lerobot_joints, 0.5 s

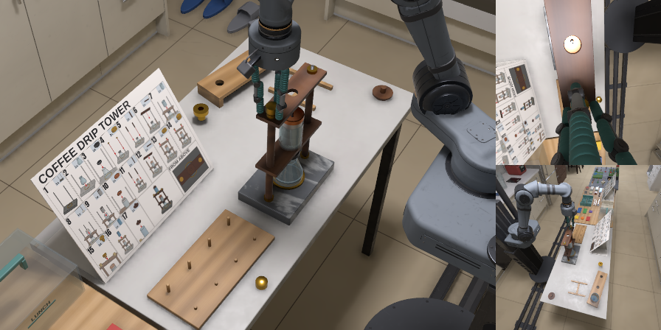R joints 25 -59 16 88 -26 90 60, 489 129 337, 0 0 -100, -80 -60 0, 35. Torso joints 771. Base. Camera -72 1065 1369, 37 -56 -74, -83 -55 0
{"j1.pos": 24.8, "j2.pos": -58.8, "j3.pos": 15.8, "j4.pos": 88.3, "j5.pos": -26.4, "j6.pos": 90.5, "j7.pos": 60.1, "grip.pos": 27, "t1.pos": 770.8, "forward.pos": 0.0, "left.pos": 0.0, "turn_left.pos": 0.0}

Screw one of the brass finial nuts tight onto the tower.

{"j1.pos": 25.7, "j2.pos": -60.1, "j3.pos": 15.9, "j4.pos": 88.1, "j5.pos": -26.6, "j6.pos": 90.2, "j7.pos": 1.6, "grip.pos": 27, "t1.pos": 770.8, "forward.pos": 0.0, "left.pos": 0.0, "turn_left.pos": 0.0}
